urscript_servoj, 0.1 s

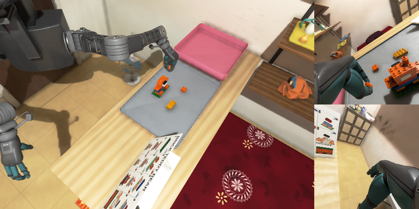R joints 97 15 -83 80 -119 84 -116, 637 10 1011, 0 0 -100, 100 0 0, 96, tips 15 -12 123, 21 106 124, 4 106 125, -13 107 122. L joints 118 26 89 116 -69 -73 -105, 132 730 920, -1 2 -100, -67 -75 -1, 4, tips 15 -32 124, 16 -57 125, 6 -45 63, -10 -42 56. Torso joints 229. Base. Camera 950 424 1781, -53 16 -83, 21 98 5
servoj([1.6845, 0.2701, -1.4449, 1.3918, -2.0716, 1.4589, -2.0238]) # right
rq_move(0) # right
set_thumb([0.015, -0.012, 0.123]) # right
set_index([0.021, 0.106, 0.124]) # right
set_middle([0.004, 0.106, 0.125]) # right
set_ring([-0.013, 0.107, 0.122]) # right
servoj([2.0579, 0.4593, 1.5593, 2.0244, -1.2004, -1.2708, -1.8242]) # left
rq_move(245) # left
set_thumb([0.015, -0.032, 0.124]) # left
set_index([0.016, -0.057, 0.125]) # left
set_middle([0.006, -0.045, 0.063]) # left
set_ring([-0.010, -0.042, 0.056]) # left
set_torso([0.229])
set_base([0.000, 0.000, 0.0000])

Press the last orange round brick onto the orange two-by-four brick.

servoj([1.6851, 0.2707, -1.4440, 1.3928, -2.0709, 1.4592, -2.0236]) # right
servoj([2.0615, 0.3219, 1.5809, 2.0964, -1.2179, -1.2591, -1.8108]) # left
rq_move(255) # left
set_thumb([0.017, -0.049, 0.119]) # left
set_index([0.019, -0.040, 0.119]) # left
